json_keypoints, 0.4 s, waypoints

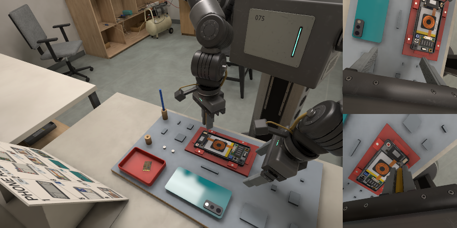R 481 1 91, 0 0 -100, -30 -95 0, 14. L 526 198 101, 11 -45 -88, -96 -26 1, 94. Camera 849 308 552, -45 -61 -65, -74 66 -10
{"right": {"points": [480.8, 0.2, 211.5, 485.9, 16.6, 91.5, 475.8, -15.3, 91.4]}, "left": {"points": [513.2, 252.3, 206.6, 471.6, 182.8, 101.4, 581.2, 212.8, 99.7]}}

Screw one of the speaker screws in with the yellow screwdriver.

{"right": {"points": [480.7, 1.1, 209.3, 483.8, 11.0, 89.4, 477.7, -8.1, 89.3]}, "left": {"points": [513.0, 252.5, 206.6, 471.5, 183.0, 101.4, 581.0, 212.9, 99.7]}}
